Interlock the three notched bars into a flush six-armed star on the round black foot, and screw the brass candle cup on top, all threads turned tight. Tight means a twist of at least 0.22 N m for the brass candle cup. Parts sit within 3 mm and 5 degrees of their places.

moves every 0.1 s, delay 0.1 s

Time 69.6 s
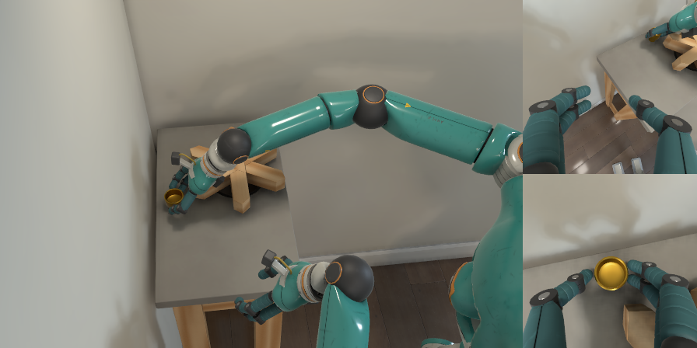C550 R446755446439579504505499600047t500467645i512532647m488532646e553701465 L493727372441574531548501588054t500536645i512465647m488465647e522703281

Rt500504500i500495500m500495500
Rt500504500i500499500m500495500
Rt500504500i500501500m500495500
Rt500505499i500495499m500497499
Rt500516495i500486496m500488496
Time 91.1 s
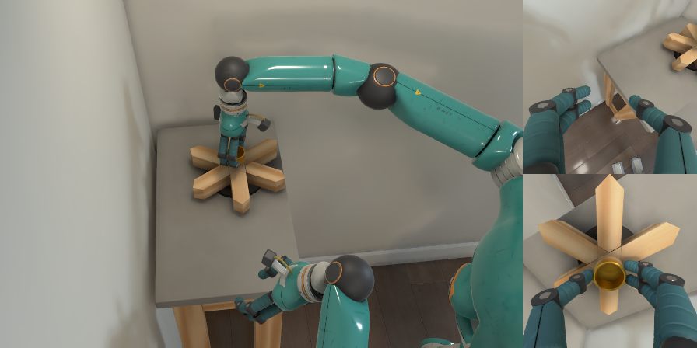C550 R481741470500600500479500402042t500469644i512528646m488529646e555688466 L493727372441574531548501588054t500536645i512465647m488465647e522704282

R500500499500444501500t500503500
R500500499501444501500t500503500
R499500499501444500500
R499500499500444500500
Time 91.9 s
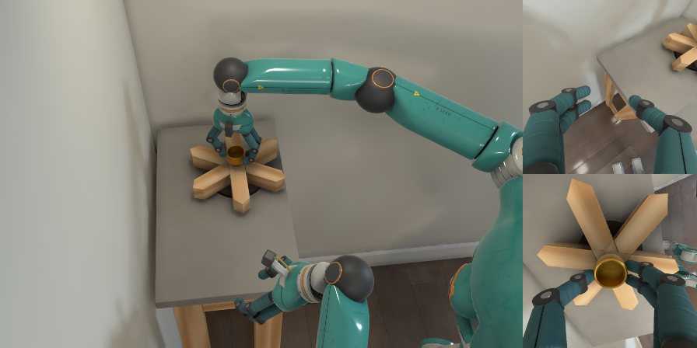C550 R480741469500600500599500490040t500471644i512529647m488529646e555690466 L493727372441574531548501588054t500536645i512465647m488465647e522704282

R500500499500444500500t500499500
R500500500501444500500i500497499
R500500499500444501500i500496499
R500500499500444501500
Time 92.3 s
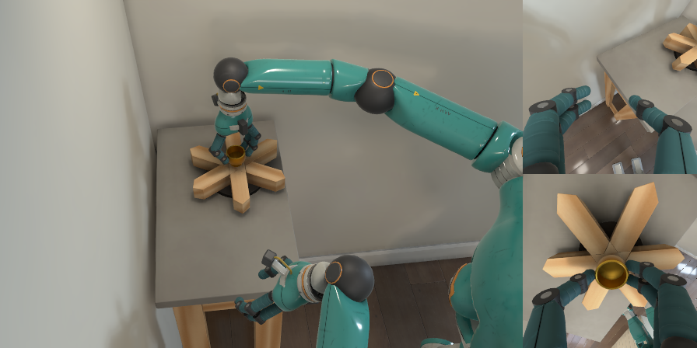C550 R480742469500600501574499567041t500471644i512529646m488529646e554691466 L493727372441574531548501588054t500536645i512465647m488465647e522704282

R500500499500444501500
R500500499500444500500i500496499
R500500499500443500500i500495499
R501500499500443501500
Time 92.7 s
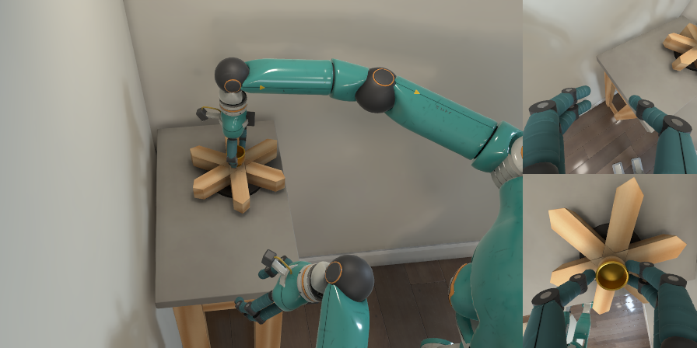C550 R480741469500600501500499600041t500471644i512529646m488529646e555691467 L493727372441574531548501588054t500536645i512465647m488465647e522704282

R501500500500445501500e502496503
R501500500500452500500
R500499499500461500500m500499499
R500500500500478500500
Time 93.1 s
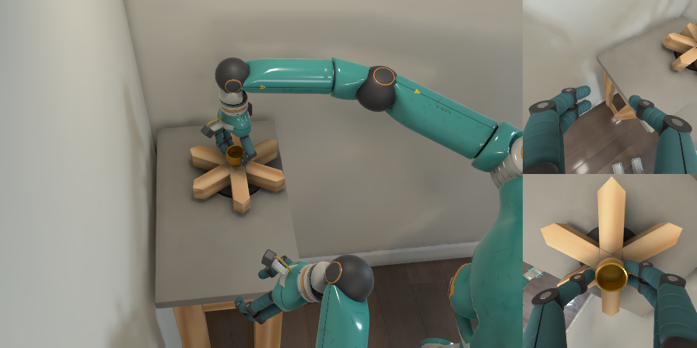C550 R481742469500600501428499570040t500471644i512527646m488530646e555691467 L493727372441574531548501588054t500536645i512465647m488465647e522704282

R500500500500492500500i500497500
Rm500499500
hold
Rt500502501i500500501m500501500
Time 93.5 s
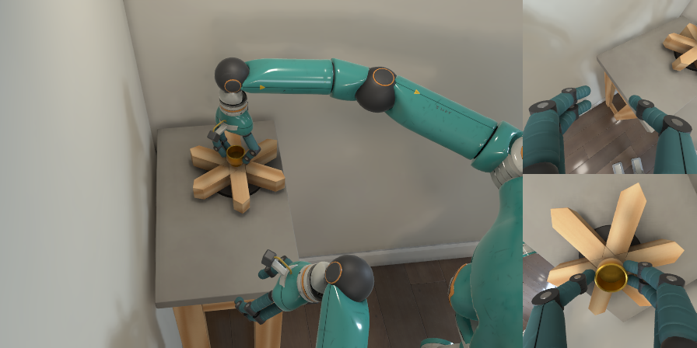C550 R481742469500600501416500554040t500471644i512527646m488530646e555691467 L493727372441574531548501588054t500536645i512465647m488465647e522704282

R501500500500501500500t500503501i500501500m500501500
Ri500501500
R500500501500502500500t500504501m500501501
R500500501500503500500t500501500
R500500501500506500500t500510497i500492498m500492499
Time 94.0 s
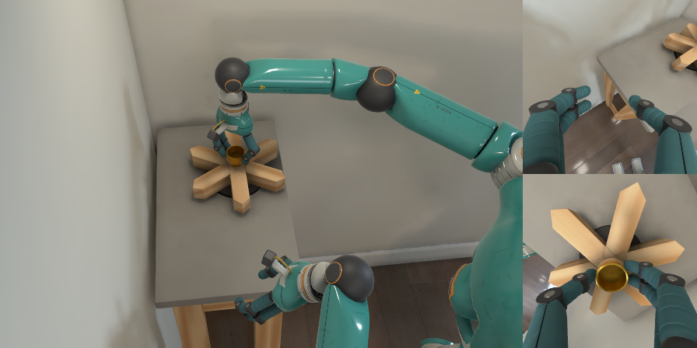C550 R481741469500600500417500556039t500474646i512528646m488532647e555691467 L493727372441574531548501588054t500536645i512465647m488465647e522704282

R500500501500511500500t500520492i500484496m500483496
R499500500500524500500t500520492i500484496
R499500500500538500500t500521492i500483495m500485496
R499500500500548499500
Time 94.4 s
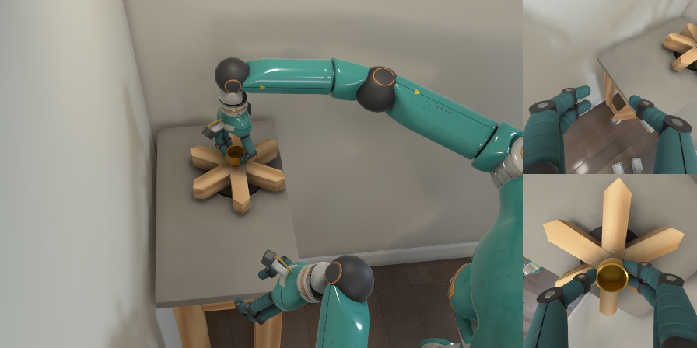C550 R481742469500600501435499576035t500476645i512526646m488529646e555691467 L493727372441574531548501588054t500536645i512465647m488465647e522704282

R500500500500554499500i500484496
R500500500500556499500
R500500500500556500500t500522492i500482495m500484496
R501500500500556500500t500524490i500480494m500481495
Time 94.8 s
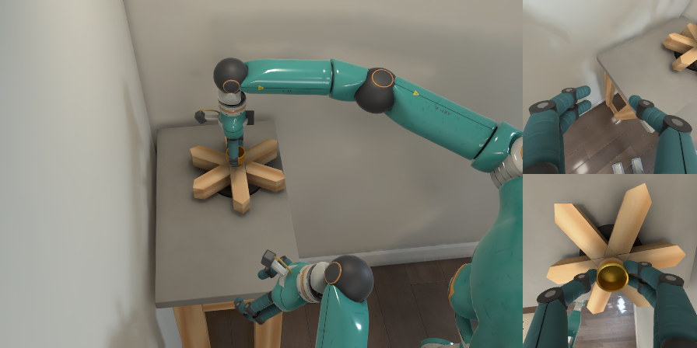C550 R480742469500600501509499600034t500476645i512526646m488529646e555691466 L492727372441574531547501588054t500536645i512465647m488465647e522704282

R501500499499557499500t500527488i500478493m500479494
R501500499499557499500t500528487i500477492m500478493
R502499498500556499500
R502499498500556499500
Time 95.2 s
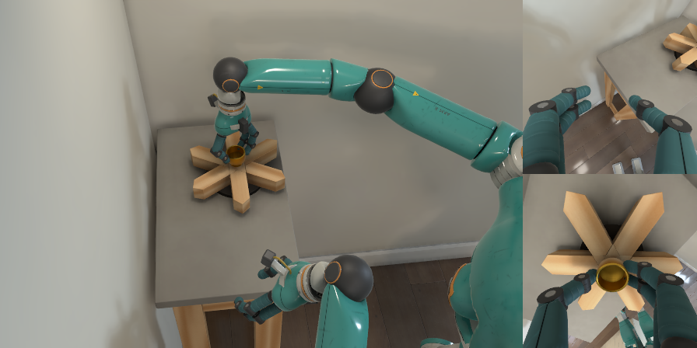C550 R480742470500600501581500559034t500476645i512526646m488528646e554690466 L492727372441574531548501588054t500536645i512465647m488465647e522704282

R502500498499556500500
R502499497499556500500
R501499497499556499500
R501499496499556499500
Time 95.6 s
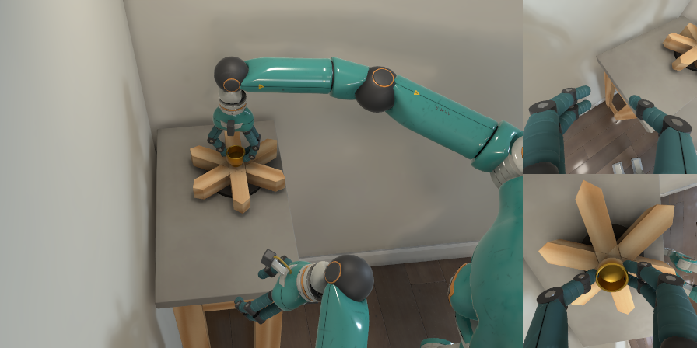C550 R480742471500600501598501479034t500476645i512526646m488528646e555690466 L492727372441574531548501588054t500536645i512465647m488465647e522704282

R501499496500556500500
R500499496499556500500
R500499496499556500500
R499499495499556500500e500495498
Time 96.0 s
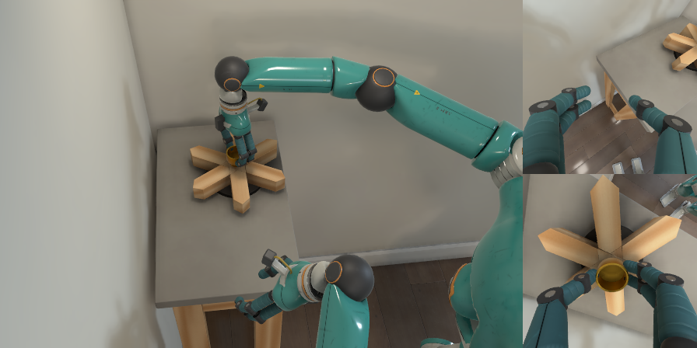C550 R481742471500600501558501419034t500476645i512526646m488528646e555690466 L493727372441574531548501588054t500536645i512465647m488465647e522704282

R499499495499556500500e500494498
R498499496499556500500
R498499496499556500500
R498499496500556500500
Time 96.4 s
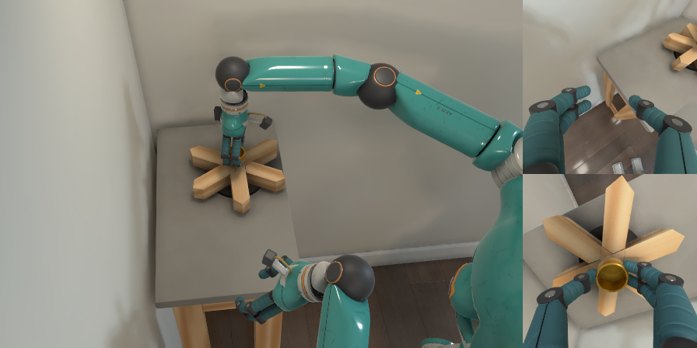C550 R481742470501600501468501405034t500476645i512526646m488528646e555688466 L493727372440574531548501588054t500536645i512465647m488465647e522704282

R497499497500555500500
R497499497500548501500
R497499498500538501500
R497499498499522501500
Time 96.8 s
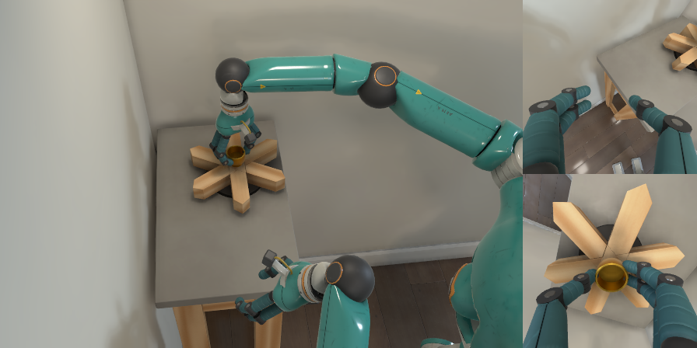C550 R481742470501600501415501447034t500475645i512525646m488527646e556687466 L493727372440574531547501588054t500536645i512465647m488465647e522704281

R497499499499508501500
hold
hold
R499500500500500500500
hold
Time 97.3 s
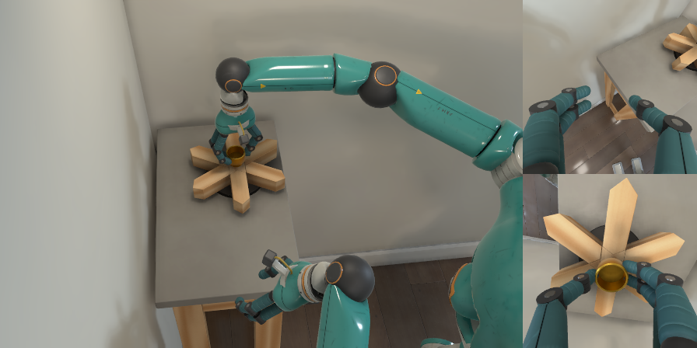C550 R481742470500600501406500466034t500475645i512525646m488527646e556687466 L493727372440574531548501588054t500536645i512465647m488465647e522704282

R499500500
hold
R500500500500500500500
hold
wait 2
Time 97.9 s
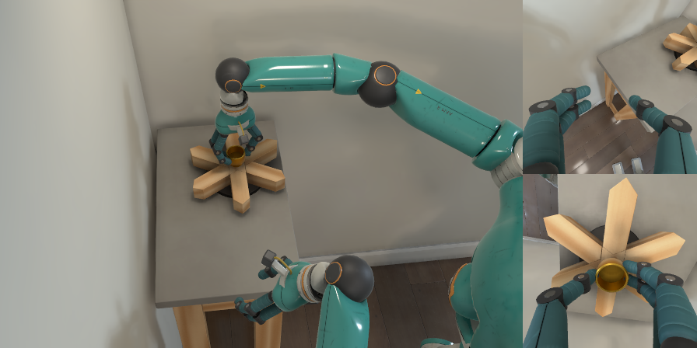C550 R481742470501600501406501466034t500475645i512525646m488528646e556687466 L493727372441574531547501588054t500536645i512465647m488465647e522704281

R498500500500498500500t500521492i500484495m500485496
R497499499500496501500t500506498i500495499m500496499
R498499499500493501500t500499500i500501500m500501500
R498499500500488501500t500499500i500503500m500503500
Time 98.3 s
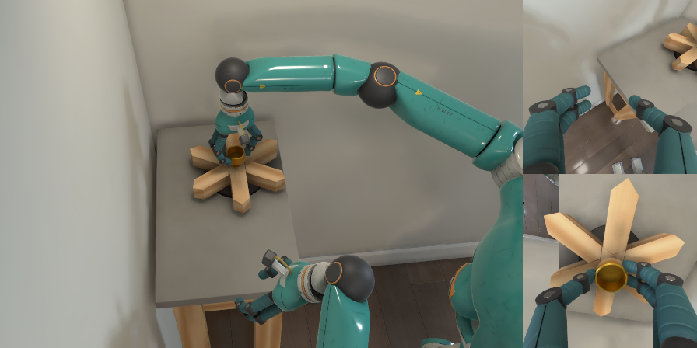C550 R481742470500600501407500463036t500473645i512525646m488528646e555687466 L493727372441574531548501588054t500536645i512465647m488465647e522704282

R498499500500474500500t500499500i500503500m500503500
R499500500500459500500
R499501500500449501500m500499500
R499500500500445501500m500499500
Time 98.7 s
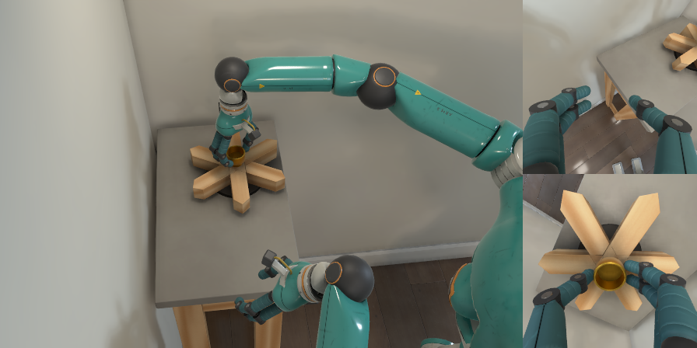C550 R481742470500600501433501426042t500470645i512528646m488530646e555688466 L493727372441574531548501588054t500536645i512465647m488465647e522704282

R499500500500444500500t500502499
R499500499500443500500
R499501499500443500500t500502499
R499500499500444501500t500503499
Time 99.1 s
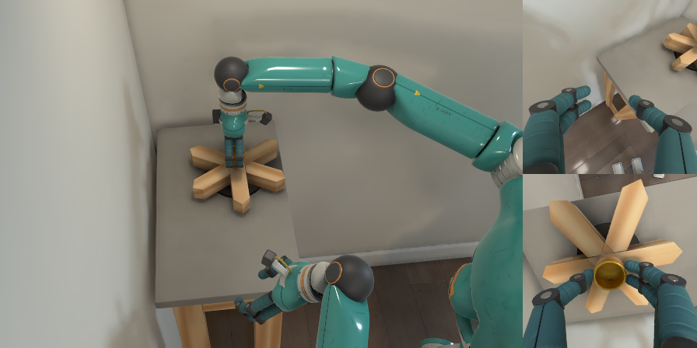C550 R480742470500600500500500400042t500470645i512528646m488530646e555689466 L493727372441574531548501588054t500536645i512465647m488465647e522704282

R499500499500444501500
R499500499501444501500
R500500499501444500500
R500500499500444500500
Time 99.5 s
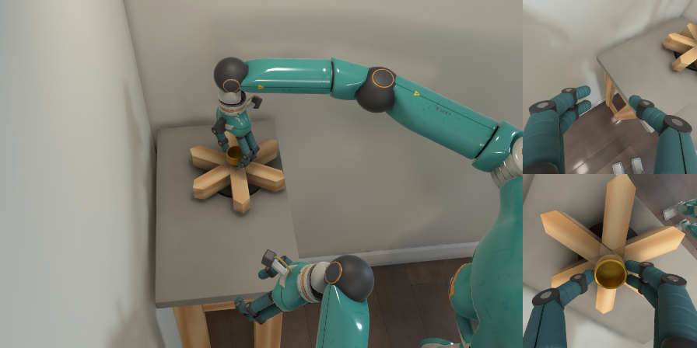C550 R480742469500600501581501442041t500471644i512529646m488530646e555690466 L493727372441574531548501588054t500536645i512465647m488465647e522704282

R500500499500443500500t500502500
R500500500500443501500
R500500500500444501500
R500500500500444501500
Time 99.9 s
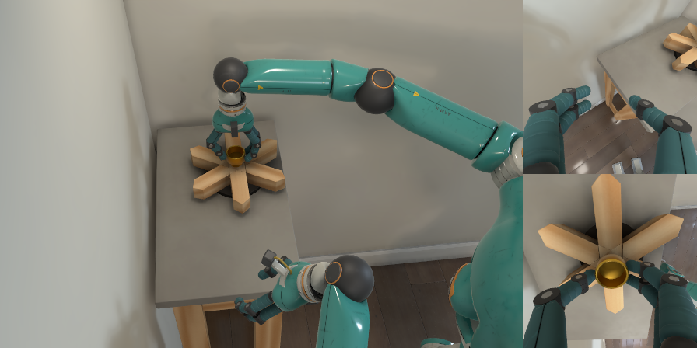C550 R480742469500600500598500522040t500473644i512530646m488530646e554691465 L493727372441574531548501588054t500536645i512465647m488465647e522704281

R500500499500444500500
R501500499500444500500
R500500499500444501500t500499500i500498499
R500500500500444501500i500497499
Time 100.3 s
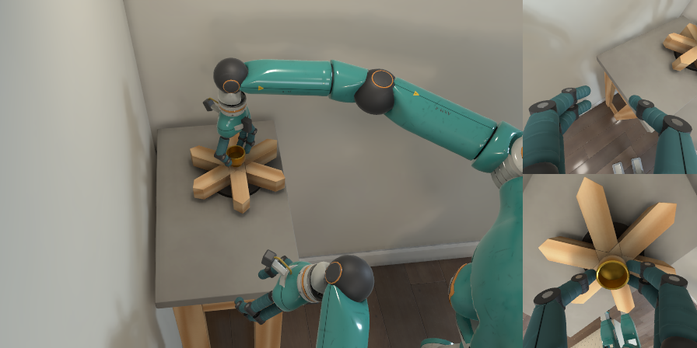C550 R480742469500600500549499587040t500473644i512530646m488530646e554691466 L493727372441574531548501588054t500536645i512465647m488465647e522704282

R500500500500443501500
R501500500500443500500
R501500500500444500500m500499500
R500500499500445501500i500498500
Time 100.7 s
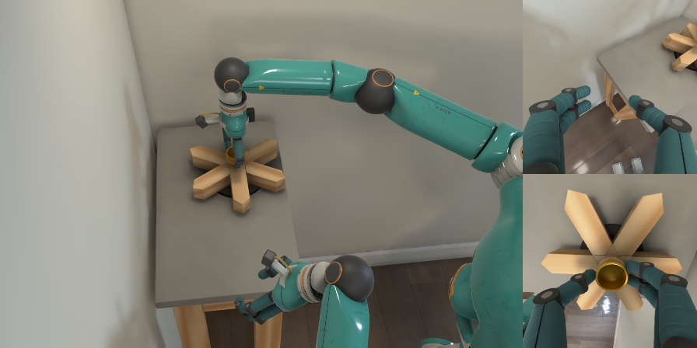C550 R480742469500600500477500597040t500472644i512529645m488530646e555692467 L493727372441574531548501588054t500536645i512465647m488465647e522704282

R500500500500451501500
R501500500500461500500i500500501e501497500
R501500500501478500500
Ri500501500
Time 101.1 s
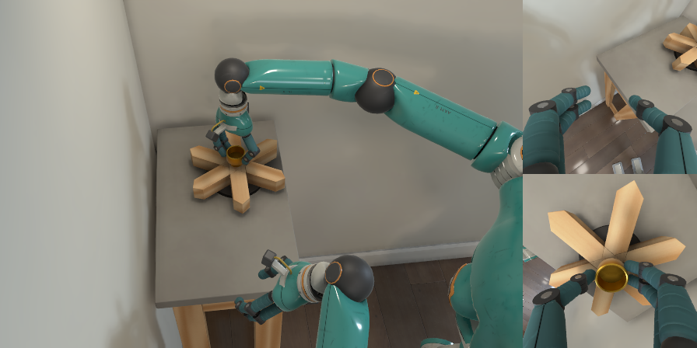C550 R481742469500600501417500555040t500472644i512528646m488530646e555692467 L493727372441574531548501588054t500536645i512465647m488465647e522704282

R500500501500499500500
hold
R500500500
Rt500502501i500497501m500496500
Rt500503501
R500500500500501500500t500500501i500496501m500501501
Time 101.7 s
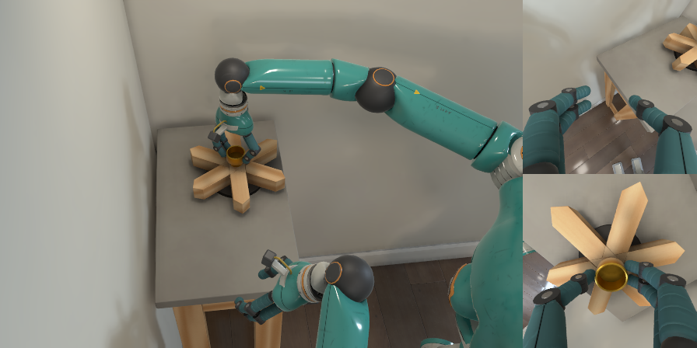C550 R481742469500600501415499553039t500472645i512528646m488529646e555691467 L493727372441574531548501588054t500536645i512465647m488465647e522704282

R500500500500502500500i500499500m500499500
R500500500500503500500t500511497i500492498m500491498
R500500500500506500500t500521493i500485495m500483495
R500500500500511500500t500521492i500484495m500483495
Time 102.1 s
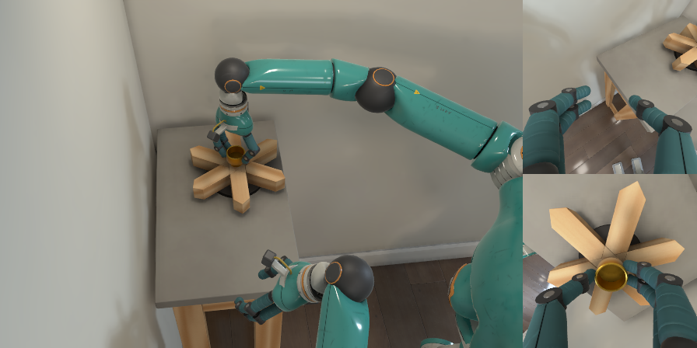C550 R481742469500600501417499556036t500474645i512526647m488528647e555691467 L492727372441574531548501588054t500536645i512465647m488465647e522704282

R500499500500524500500t500521492i500484495m500482495
R500499500500538500500
R499499500500548500500
R500499500499554500500
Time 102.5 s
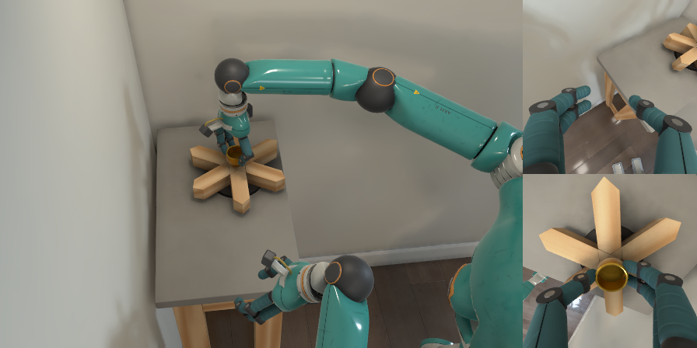C550 R480742469500600501448499585035t500475645i512526646m488527646e555691467 L492727372441574531547501588054t500536645i512465647m488465647e522704282

R500499500499556500500t500522492i500483495m500481495
R500499500500556499500t500523491i500481494m500480494
R500499499500557499500t500526489i500479493m500478493
R501499499500557499500t500529487i500477492m500476492
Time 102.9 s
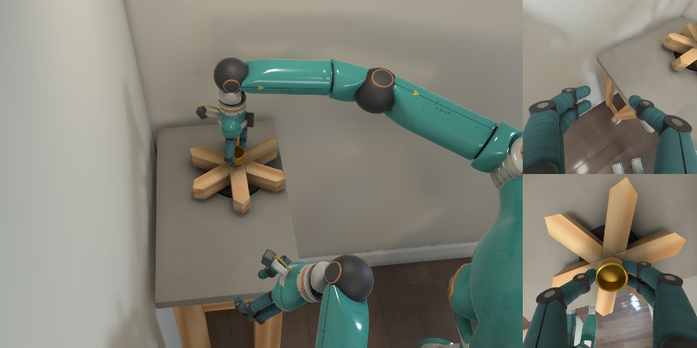C550 R480742469500600501528499596034t500475645i512525646m488527646e555691466 L492727372441574531548501588054t500536645i512465647m488465647e522704282

R501499499499556500500
R501499498499556500500
R501499498500557499500
R501499498500556499500
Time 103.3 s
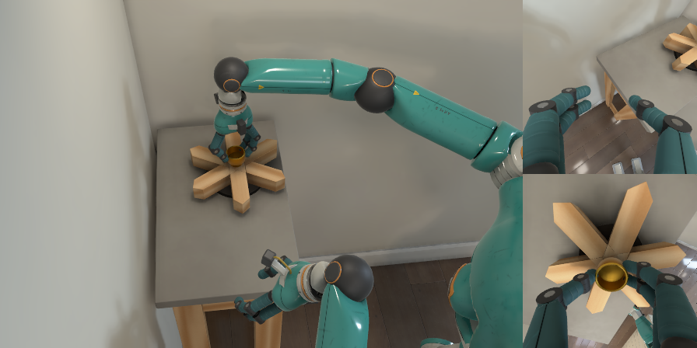C550 R480742470500600501591500542034t500475645i512525646m488527646e555691466 L492727372441574531548501588054t500536645i512465647m488465647e522704282

R501499497499556500500
R500499497499556500500
R500499497499556499500
R500499497500556500500
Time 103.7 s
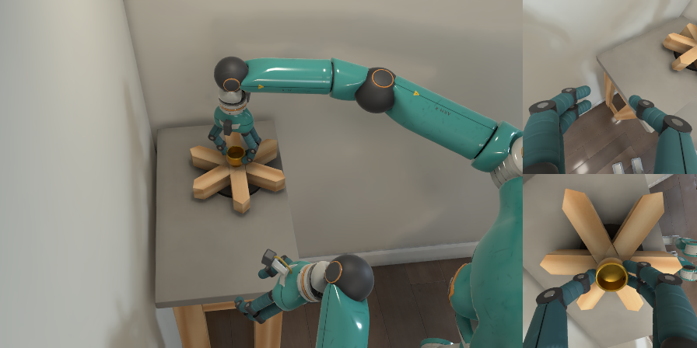C550 R480742470500600501595500470034t500475645i512525646m488527646e555690466 L493727372441574531548501588054t500536645i512465647m488465647e522704282

R500499497500556500500e501494500
R499499497499556500500
R499499496499557500500
R499499496500557500500
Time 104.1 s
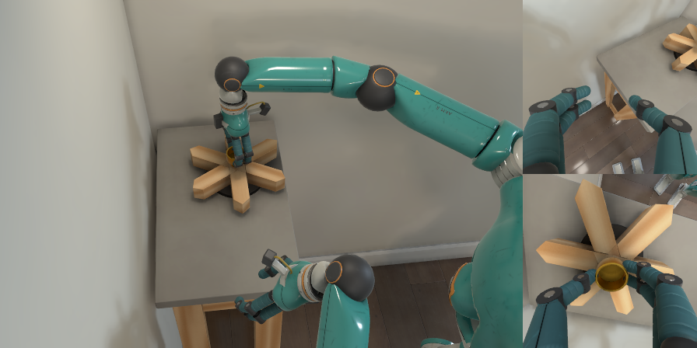C550 R481742471500600501531501405034t500475645i512525646m488527646e555689466 L493727372440574531548501588054t500536645i512465647m488465647e522703281

R498499497500556500500
R498499497500556500500
R498499497499556500500
R498499498499555500500
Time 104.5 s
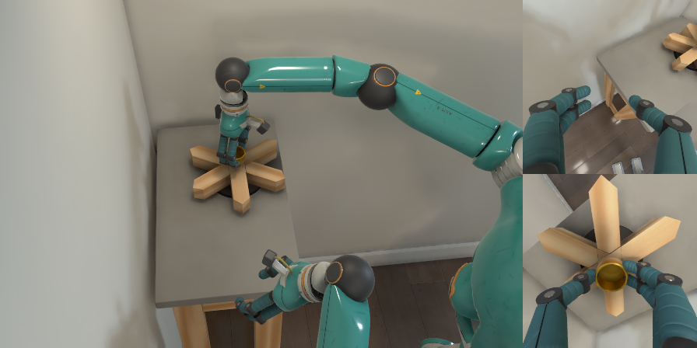C550 R481742470500600501459501409034t500475645i512525646m488527646e555688466 L493727372440574531548501588054t500536645i512465647m488465647e522704281

R498499498500549500500
R498499498500539500500
R498499499500522501500
R498499499500508501500
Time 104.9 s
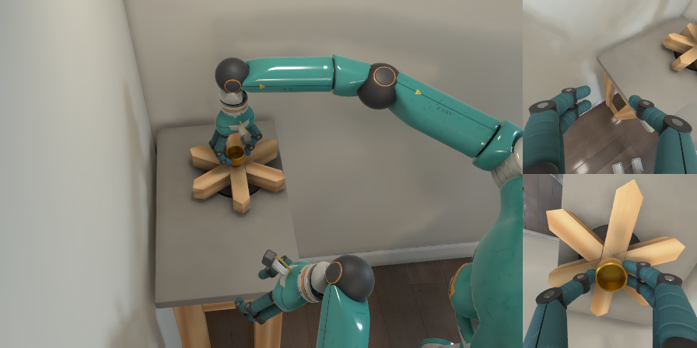C550 R481742470501600500407501462034t500475645i512525646m488527646e555688466 L493727372440574531548501588054t500536645i512465647m488465647e522704281

hold
hold
R500500500500500500500
hold
hold
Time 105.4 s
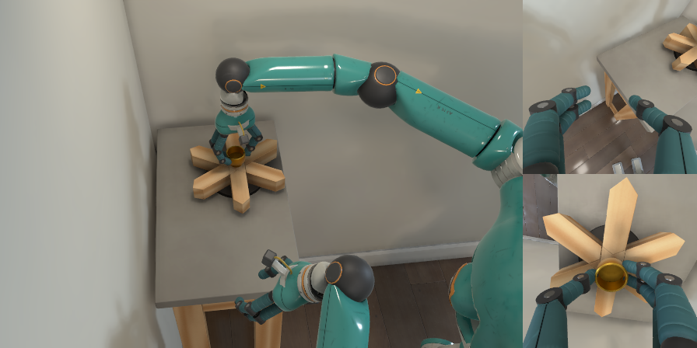C550 R481742470500600501406500466034t500475645i512525646m488527646e556687467 L493727372440574531548501588054t500536645i512465647m488465647e522704281

hold
R498499499500498500500t500525490i500481494m500480494
R498499499500496500500t500511497i500492498m500491498
R498499499500493501500t500499500i500501500m500501500
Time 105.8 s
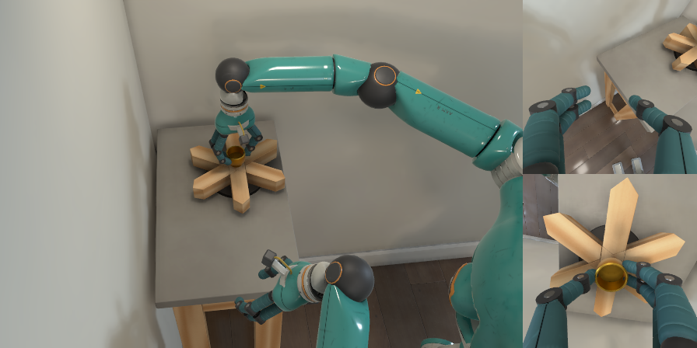C550 R481742470500600501406501465034t500475645i512525646m488527646e556688466 L493727372441574531548501588054t500536645i512465647m488465647e522704281

R498499500500488501500t500499500i500502500m500502500
R498499500500474500500t500498500i500503500m500504500
R499500500500459500500i500503500
R499500500500449501500m500501500
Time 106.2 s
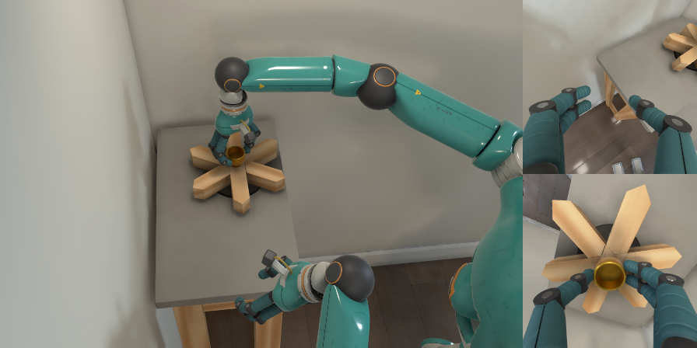C550 R481742470500600501421500439041t500470645i512527646m488529646e555688466 L493727372440574531547501588054t500536645i512465647m488465647e522704281

R499500500500445501500
R499500500501444500500t500502499
R499500499501444500500
R499500499500444500500
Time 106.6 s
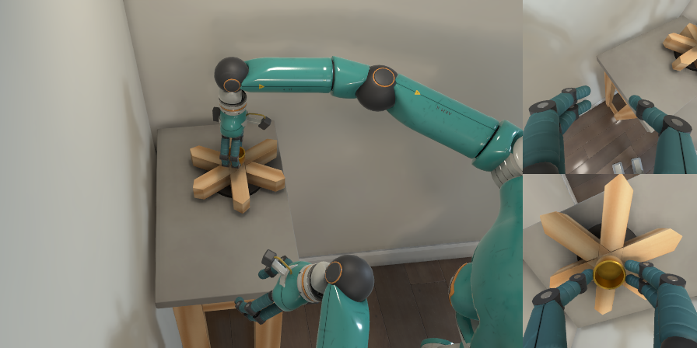C550 R480742470500600501491501400043t500470645i512529646m488530646e555689466 L493727372441574531548501588054t500536645i512465647m488465647e522704281

R499500500500443500500
R500501500500443501500t500502499
R500500499500444501500
R500500500500444500500
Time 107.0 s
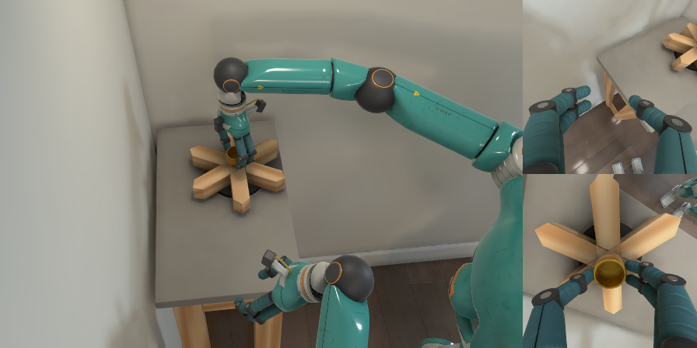C550 R480742470500600501568501427042t500471644i512529646m488530646e555690466 L492727372441574531548501588054t500536645i512465647m488465647e522704281

R500500499500443500500
R500500499500443501500t500501500
R500500500500444501500
R500500500501444501500t500500501
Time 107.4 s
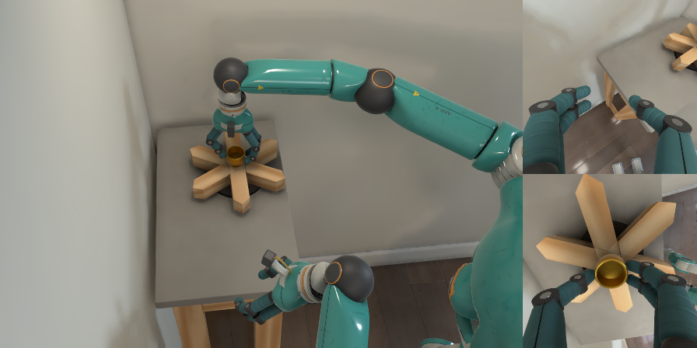C550 R480742469500600500600500503041t500472644i512530646m488530646e555691466 L493727372441574531548501588054t500536645i512465647m488465647e522704281

R500500499501443500500t500499501
R500500500500443500500
R500500499500444500500
R500500500500444501500
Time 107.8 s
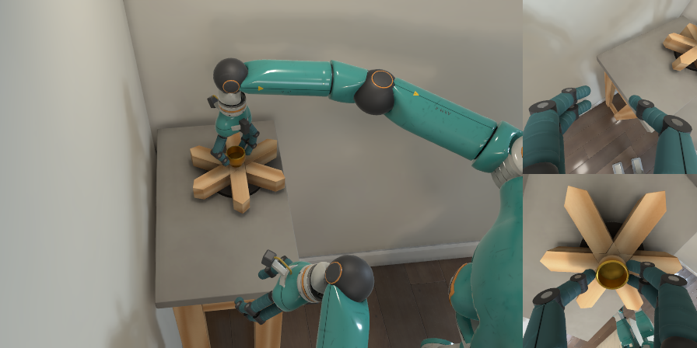C550 R480742469500600501564499576042t500471645i512530647m488530646e554691466 L493727372441574531548501588054t500536645i512465647m488465647e522704281

R500500500500443501500i500498500
R500500500500443501500
R501500500500444500500
R501500500500444500500
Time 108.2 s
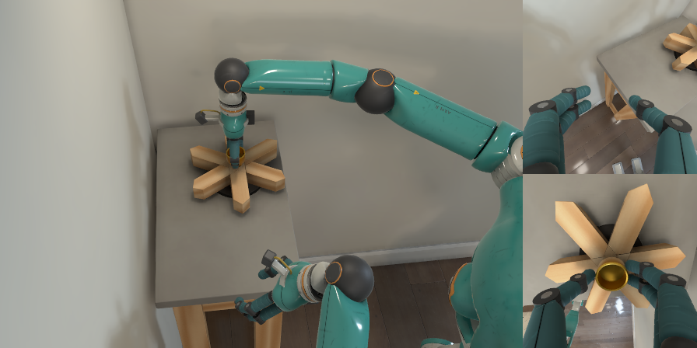C550 R480742469499600501485499599042t500471645i512529647m488530646e555692467 L493727372441574531548501588054t500536645i512465647m488465647e522704281

R501500500500445500500
R500500500500451500500
R500500500500461500500t500499500i500501500
R500500500500478500500
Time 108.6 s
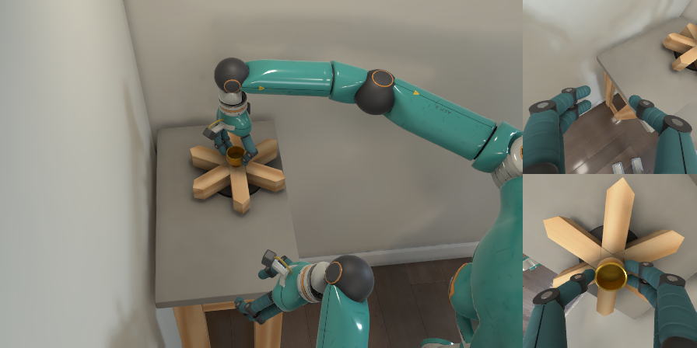C550 R480742469500600501421500562041t500471645i512529647m488530646e555692467 L493727372441574531548501588054t500536645i512465647m488465647e522704281

R500500500500492500500t500498500
R500500500i500501500
Ri500501500
Rt500503500i500496500m500496500
Rt500504500i500495500m500495500
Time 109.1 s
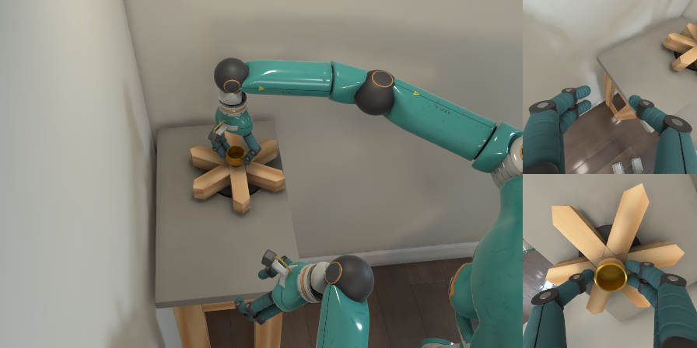C550 R481742469500600501414500551044t500469645i512530647m488530646e555692466 L493727372441574531548501588054t500536645i512465647m488465647e522704281

R500500500500501501500i500495500
R500500499500502501500t500499500i500495500m500501500
R501500499500503500500t500500501i500499500m500499500
R501500499500506499500t500511497i500492498m500490498
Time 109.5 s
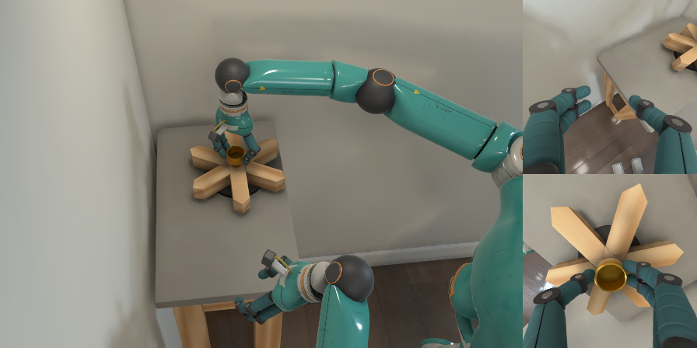C550 R480742469499600501415499552039t500471645i512526647m488529647e555692467 L493727372441574531548501588054t500536645i512465647m488465647e522704281

R500500500500511499500t500522493i500484495m500482495
R500500500500524500500t500527489i500478492m500476492e499496499
R500500500500538500500t500525490i500480493m500478493
R501499500500548500500t500525490i500480493m500477493
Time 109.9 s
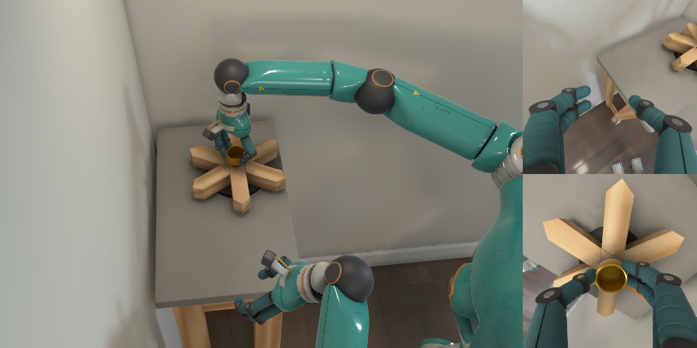C550 R480742469500600501432499573034t500475645i512524646m488527646e555692467 L492727372441574531548501588054t500536645i512465647m488465647e522704281

R501499500500553499500t500526489i500478492m500476492
R501500499499555499500
R501499499499555499500
R502499498500555499500
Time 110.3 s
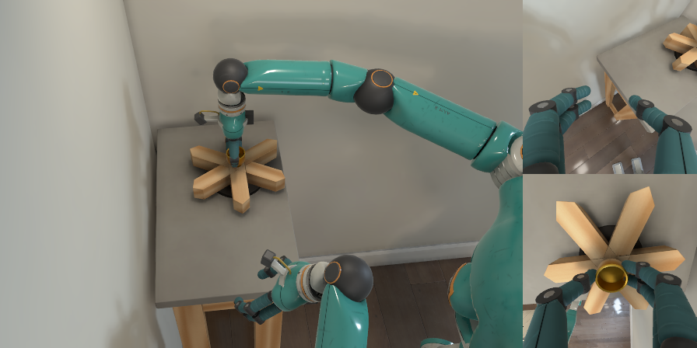C550 R480742469500600501504499600034t500475644i512524646m488528646e555691466 L492727372441574531548501588054t500536645i512465647m488465647e522704281

R502499498500555499500
R502499497499555500500
R502499497499555500500
R502499496499555500500
